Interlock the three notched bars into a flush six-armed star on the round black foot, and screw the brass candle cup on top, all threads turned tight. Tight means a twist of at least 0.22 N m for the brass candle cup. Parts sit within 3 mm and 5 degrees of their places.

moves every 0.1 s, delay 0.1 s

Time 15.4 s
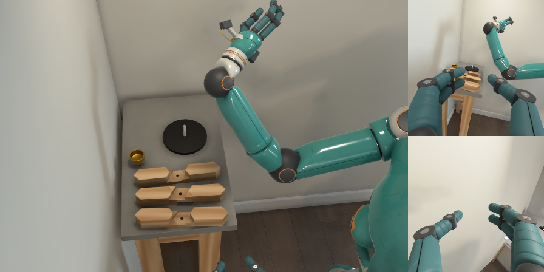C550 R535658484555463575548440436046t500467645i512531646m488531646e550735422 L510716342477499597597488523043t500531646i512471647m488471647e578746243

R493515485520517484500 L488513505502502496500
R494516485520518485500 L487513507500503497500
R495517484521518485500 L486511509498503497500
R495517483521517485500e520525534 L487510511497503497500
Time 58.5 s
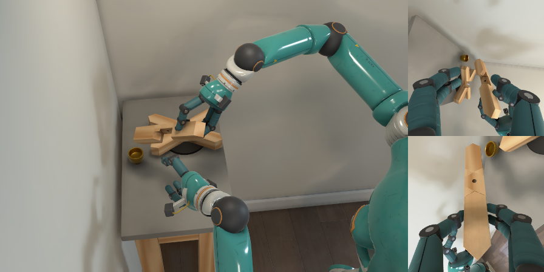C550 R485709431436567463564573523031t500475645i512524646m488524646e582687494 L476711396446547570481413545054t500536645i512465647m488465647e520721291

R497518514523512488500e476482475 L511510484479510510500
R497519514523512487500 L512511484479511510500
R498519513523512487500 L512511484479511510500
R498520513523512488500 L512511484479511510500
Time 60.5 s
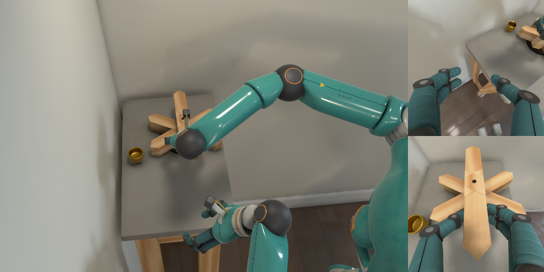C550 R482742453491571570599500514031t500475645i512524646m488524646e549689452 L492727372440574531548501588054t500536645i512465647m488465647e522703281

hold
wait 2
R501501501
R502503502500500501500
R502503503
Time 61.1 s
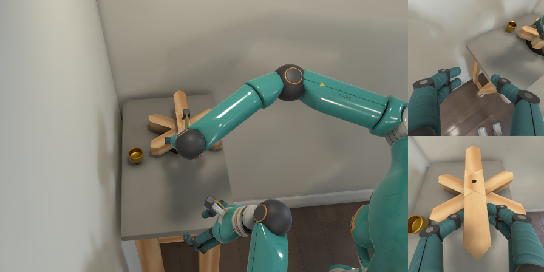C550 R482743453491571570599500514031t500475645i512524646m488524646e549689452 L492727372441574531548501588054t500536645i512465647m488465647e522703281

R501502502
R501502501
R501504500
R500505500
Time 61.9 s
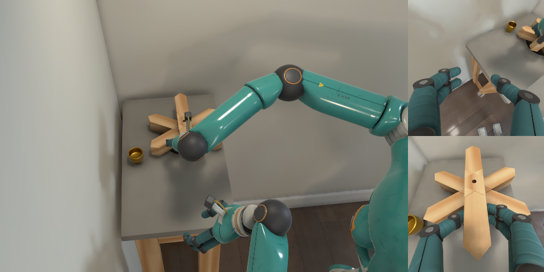C550 R483746454490571570599500514031t500475645i512524646m488524646e549690454 L492727372441574531547501588054t500536645i512465647m488465647e522703281

R500504500
R500505500
R500505500t500528488i500476491
R500505500
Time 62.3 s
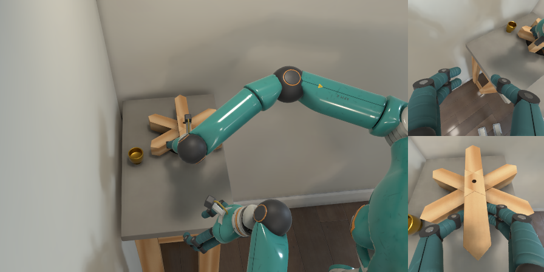C550 R483748454490571570599500514031t500475645i512524646m488524646e549691454 L493727372441574531548501588054t500536645i512465647m488465647e522703281

R500505500
R500506500
R500505500
R500505500
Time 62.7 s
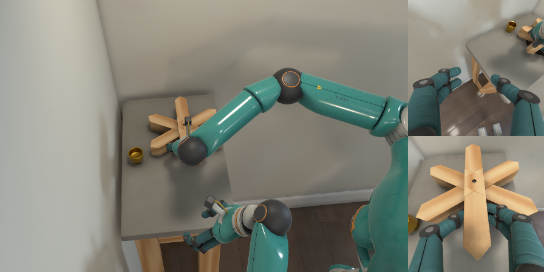C550 R483750454490571570599500514031t500475645i512524646m488524646e549693454 L493727372441574531548501588054t500536645i512465647m488465647e522703281

R500505500
R500505500
R500505500
R500505500
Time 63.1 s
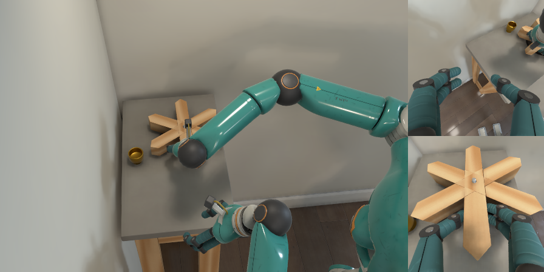C550 R483753454490571570599500514031t500475645i512524646m488524646e549694454 L493727372441574531548501588054t500536645i512465647m488465647e522703281

R500504500
R500500500
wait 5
Rt500526490i500478492m500479493
Rt500512496i500490497m500490497
Rt500499500i500501500m500501500
Rt500498500i500502500m500502500
Rt500497500i500503500m500503500
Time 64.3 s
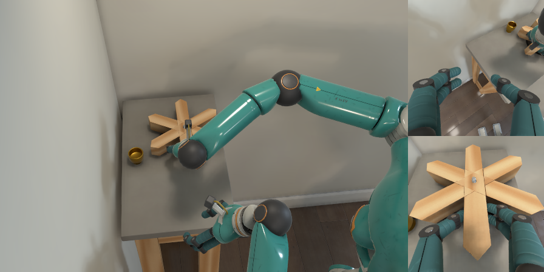C550 R483753454490571570599501514034t500474645i512525646m488525646e549694453 L493727372440574531548501588054t500536645i512465647m488465647e522703281

Rt500497500i500503500m500503500
Rt500495500i500505500m500505500
hold
hold
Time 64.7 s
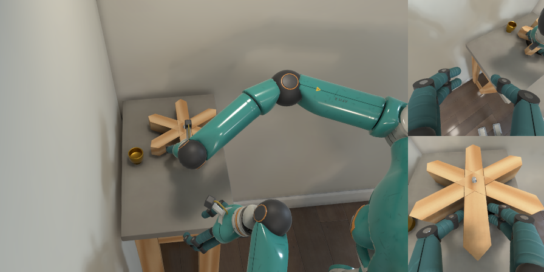C550 R483754454490571570599500514042t500470645i512529647m488529646e549694453 L493727372441574531548501588054t500536645i512465647m488465647e522703281

hold
Rt500499500
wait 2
R500496500t500495500i500505500m500505500
R500491500
R500483500
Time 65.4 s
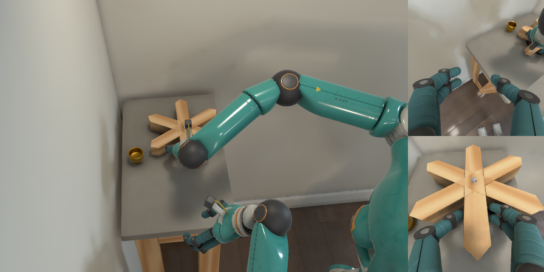C550 R483753454490571570599500514049t500466645i512532647m488533646e549694453 L493727372441574531548501588054t500536645i512465647m488465647e522703281

R499476500
R497471500500497500500
R495470499500492499500i500501500
R490476497499483499500
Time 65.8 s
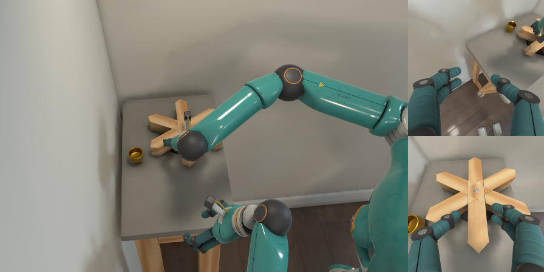C550 R482745454490571570599501514056t500463645i512536647m488536646e550689454 L493727372440574531548501588054t500536645i512465647m488465647e522703281

R485485496498475498500
R481493496498469498500
R478496495498466498500
R478497495498465498500
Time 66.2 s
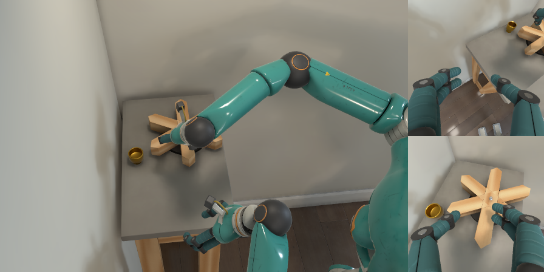C550 R476736452469573561588498548057t500463645i512537646m488536646e554683460 L493727372441574531548501588054t500536645i512465647m488465647e522703281

R478497495498465498500
R477496495497465498500
R478497496497465498500
R478497497498467498500
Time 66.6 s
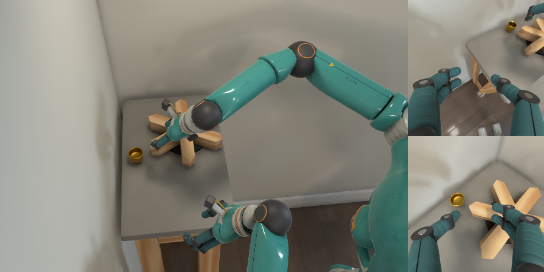C550 R465735449446576536552497585057t500463645i512537646m488536646e559684470 L493727372441574531548501588054t500536645i512465647m488465647e522703281

R479498497498470498500
R481504498498478499500
R483511499499486500500
R486514499500493500500
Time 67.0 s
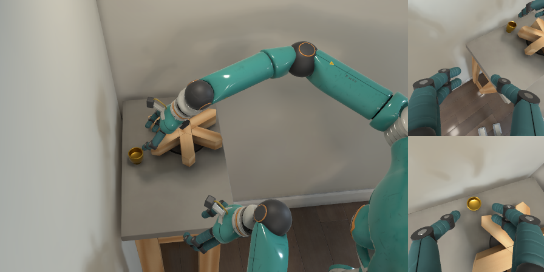C550 R456735447439579509512499599057t500463645i512537646m488536646e560688473 L493727372440574531547501588054t500536645i512465647m488465647e522703281

R489514500500497500500
R493510501
R497507500
R498503500
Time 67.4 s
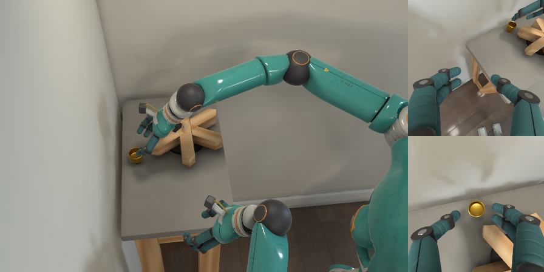C550 R451740447439579504505499600057t500463645i512537646m488536646e557692470 L492727372440574531547501588054t500536645i512465647m488465647e522703281

hold
hold
hold
hold
R499502500
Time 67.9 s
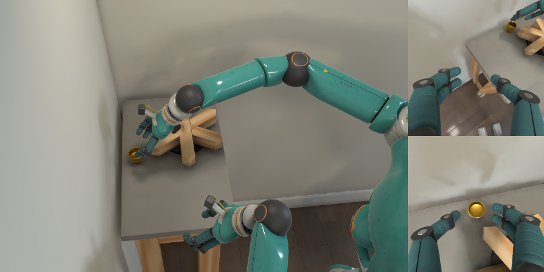C550 R451741447439579504505499600057t500463645i512537646m488536646e557693470 L493727372441574531548501588054t500536645i512465647m488465647e522703281

R498506500
R496511500
R494516500
R493521499
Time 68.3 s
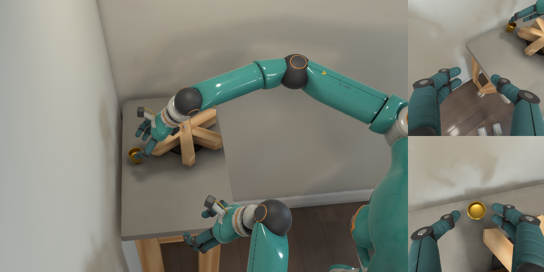C550 R449745447439579504505499600057t500463645i512537646m488536646e556694469 L493727372440574531548501588054t500536645i512465647m488465647e522703281

R493523499
R494520500
R495514501
R497508500
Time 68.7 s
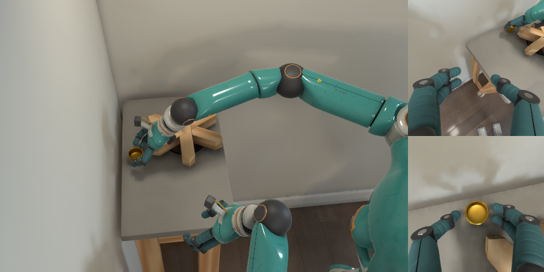C550 R447753446439579504505499600057t500463645i512537646m488536646e554700466 L492727372441574531547501588054t500536645i512465647m488465647e522703281

R499505500
hold
hold
hold
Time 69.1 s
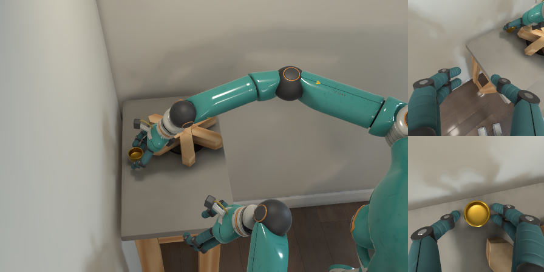C550 R446755446439579504505499600057t500463645i512537646m488536646e553701465 L493727372441574531548501588054t500536645i512465647m488465647e522703281

Rt500505500i500495500m500495500
hold
Ri500495500m500495500
Rt500504500i500495500m500495500
Rt500504500i500495500m500495500
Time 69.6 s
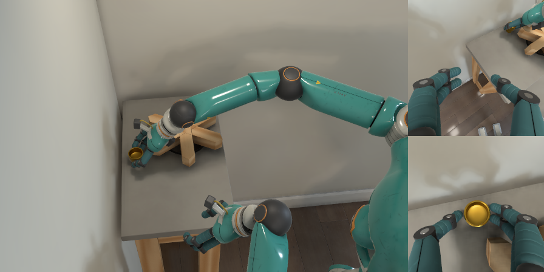C550 R446755446439579504505499600047t500467645i512532647m488532646e553701465 L493727372441574531548501588054t500536645i512465647m488465647e522703281

Rt500504500i500495500m500495500
Rt500504500i500499500m500495500
Rt500504500i500501500m500495500
Rt500505499i500495499m500497499
Rt500516495i500486496m500488496
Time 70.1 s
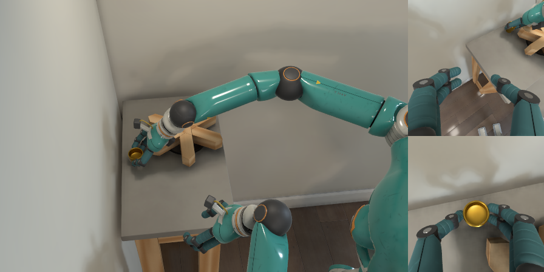C550 R446755446439579504505499600040t500471645i512529647m488527647e553701465 L493727372441574531548501588054t500536645i512465647m488465647e522703281

Rt500526490i500478494m500479493
Rt500529488i500478493m500477492
Rt500529488i500477493
hold
hold
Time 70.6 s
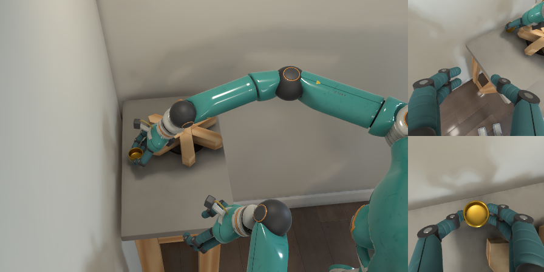C550 R446755446439579504505499600035t500473645i512526646m488525646e553701465 L493727372441574531548501588054t500536645i512465647m488465647e522703281

R500496500
R500491500
R500483500e500488499
R501476500
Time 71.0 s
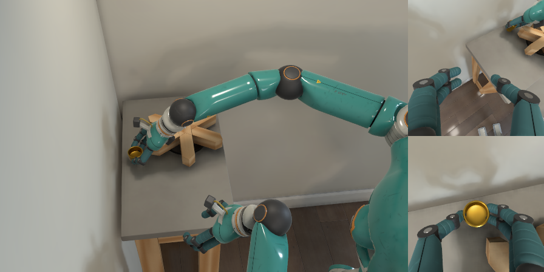C550 R446753446439579504505499600035t500473645i512526646m488525646e553700465 L492727372441574531548501588054t500536645i512465647m488465647e522703281

R503467502500501500500
R507465505
R517468511500502500500
R529477518500504500500
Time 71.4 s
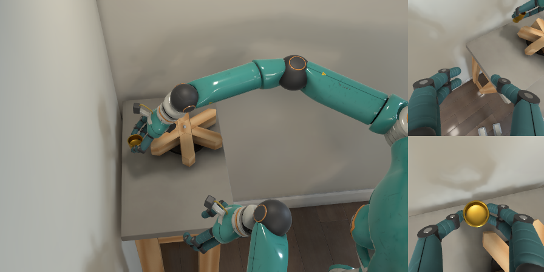C550 R448739448439579505506499600035t500473645i512526646m488525646e555693467 L492727372441574531548501588054t500536645i512465647m488465647e522703281

R540486525500505500500
R546493530500506499500
R547497530500506499500
R544498528500505499500
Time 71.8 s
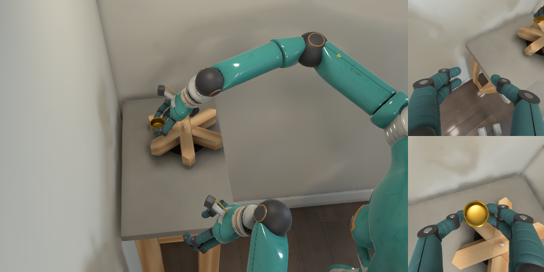C550 R466734459439579510514499599035t500473645i512526646m488525646e568686482 L493727372441574531548501588054t500536645i512465647m488465647e522703281

R537500524500504500500
R529502519499504500500
R518507511
R508510504500501499500
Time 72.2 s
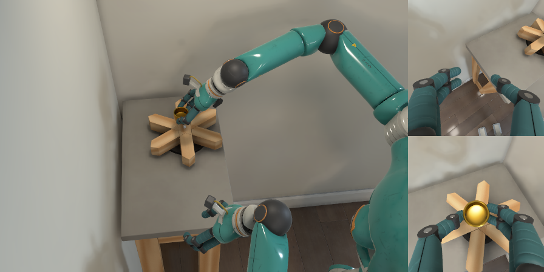C550 R481734469440579513521499598035t500473645i512526646m488525646e582684493 L493727372441574531548501588054t500536645i512465647m488465647e522703281

R502510501
R499507500
R499504500
R500501500
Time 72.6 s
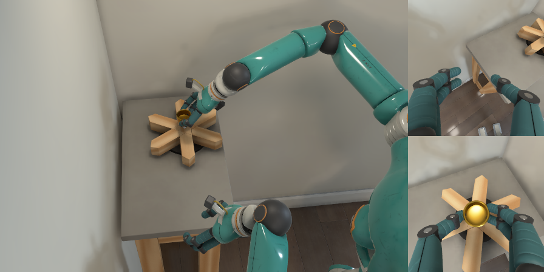C550 R482738469440579514521499598035t500473645i512526646m488525646e583685495 L492727372441574531547501588054t500536645i512465647m488465647e522703281

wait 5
R500501500
R500502500
R500503500e499499499
R499503500500500499500e498498498
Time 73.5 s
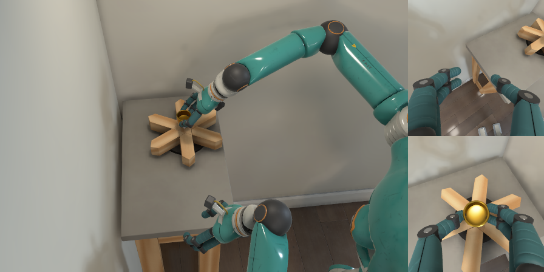C550 R482739469440579514521499598035t500473645i512526646m488525646e583686495 L493727372441574531548501588054t500536645i512465647m488465647e522703281

R499503500e499499499
R500502500
R501503500
R501503500
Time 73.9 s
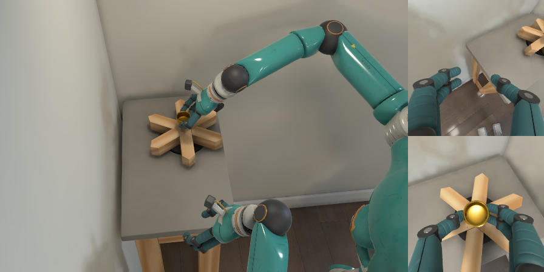C550 R481740469441580513521499598035t500473645i512526646m488525646e583685494 L492727372440574531548501588054t500536645i512465647m488465647e522703281

R500503500
R500503500
R500504500
R500503500
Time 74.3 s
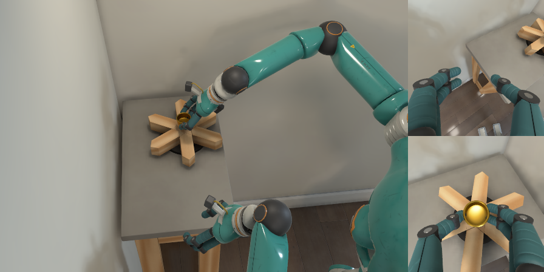C550 R481742469441580514521499598035t500473645i512526646m488525646e583686494 L492727372441574531547501588054t500536645i512465647m488465647e522703281

R500503500
R500504500
R500500500
hold
hold
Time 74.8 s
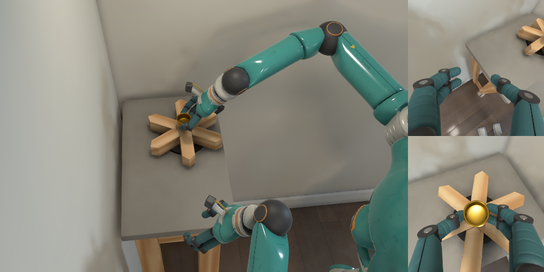C550 R482742469441579514521499598035t500473645i512526646m488525646e583686494 L493727372440574531548501588054t500536645i512465647m488465647e522703281

hold
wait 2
R499500499500508500500
R499500499500515500500
R499500498500518500500
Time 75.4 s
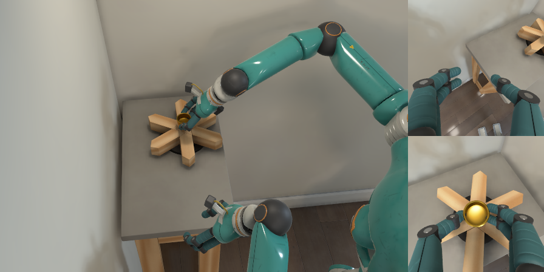C550 R482742469442580516525499597035t500473645i512526646m488525646e582686494 L493727372440574531548501588054t500536645i512465647m488465647e522703281

R499501498500518500500
R499501498500517500500
R499501499500515500500
R500501499500509500500
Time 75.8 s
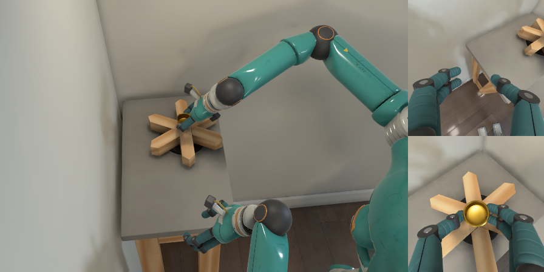C550 R481742469449579532552499585035t500473645i512526646m488525646e575686489 L493727372440574531547501588054t500536645i512465647m488465647e522703281

R500501499500504500500
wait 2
R500501500t500522492i500482495m500483495
Rt500508498i500494499m500494499
R500501500501498499500t500499500i500501500m500501500
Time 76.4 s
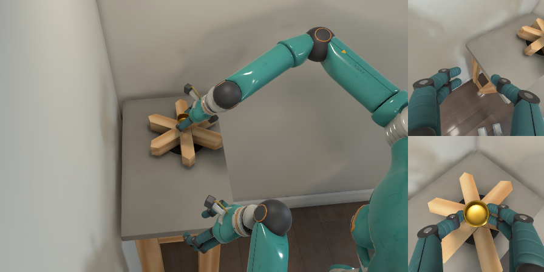C550 R481742469450579536557499582035t500473645i512527646m488525646e573686487 L493727372441574531548501588054t500536645i512465647m488465647e522703281

R500501500502496497500t500498500i500502500m500502500
R500501500503491494500t500497500i500503500m500503500
R499500500505486491500t500496500i500503500m500504500
R499499501506480486500t500497500i500503500
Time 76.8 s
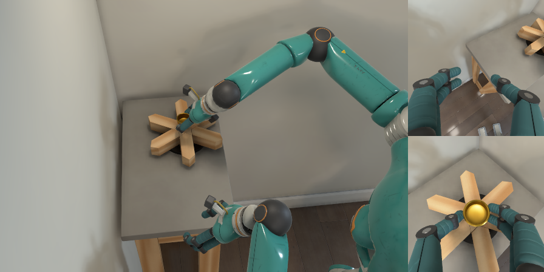C550 R481742469452581535551494586041t500471645i512530647m488528646e573686487 L493727372441574531548501588054t500536645i512465647m488465647e522703281

R499499500507474482500t500498500m500503500
R498498501507469480500t500498500m500502500
R498498501506466480500m500502500
R498498501504464480500t500499501e490499490
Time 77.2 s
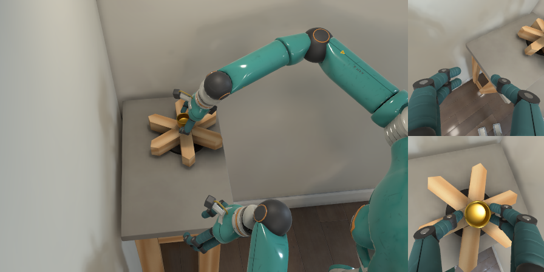C550 R481742469460587529520478595047t500468645i512532647m488531646e571685485 L493727372440574531547501588054t500536645i512465647m488465647e522703281

R499499501503462480500t500499501
R499499501501461481500
R498500501499461482500
R498499501498461484500
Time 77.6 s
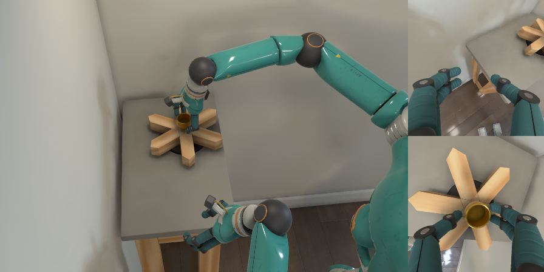C550 R481742469477596516461475589049t500466646i512532647m488532646e566686480 L493727372440574531547501588054t500536645i512465647m488465647e522703281

R499500501498461487500
R499500501497466490500
R499499501497473492500
R499500501497482495500
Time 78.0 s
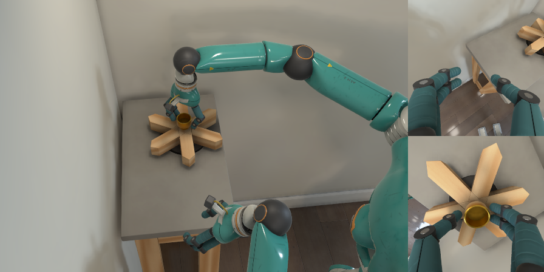C550 R481741469495600503413494549049t500466646i512532647m488533646e558689471 L493727372440574531547501588054t500536645i512465647m488465647e522703281

R499500501499489498500
R500500501500495499500
hold
hold
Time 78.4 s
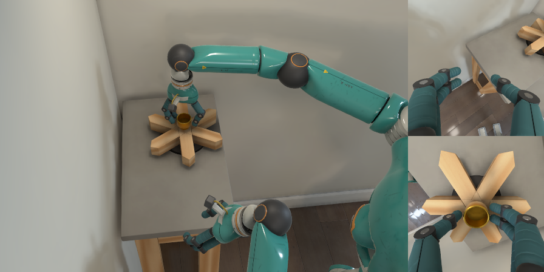C550 R481741470500600500405500531049t500466646i512532647m488533646e555690466 L493727372440574531548501588054t500536645i512465647m488465647e522703281

R500500499t500505500i500496500m500496500
Ri500495500
R501500499t500505500i500495500m500496500
Rt500506500i500495500m500496500
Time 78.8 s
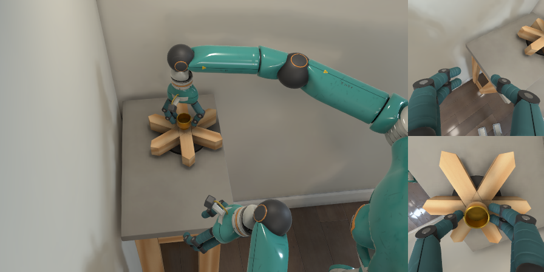C550 R481741469500600500405500531043t500469646i512530647m488530646e555690466 L493727372441574531548501588054t500536645i512465647m488465647e522703281

R501499500500502500500t500506500i500495500m500499500
R500500500500503500500t500503500i500499500m500501500
R500500500500506500500t500511496i500492497m500491498
R500500500500511500500t500521492i500483495m500482496
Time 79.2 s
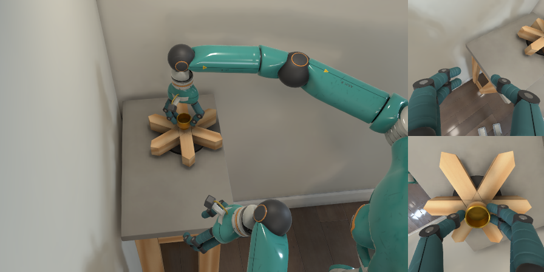C550 R481741469500600500406500534038t500473646i512527647m488530647e555690466 L492727372441574531548501588054t500536645i512465647m488465647e522703281

R500500500500524500500t500521492i500483495
R500499500500538500500t500521492i500483495m500482495
R500499500500548499500
R500499500500552499500t500522492i500482495m500481495
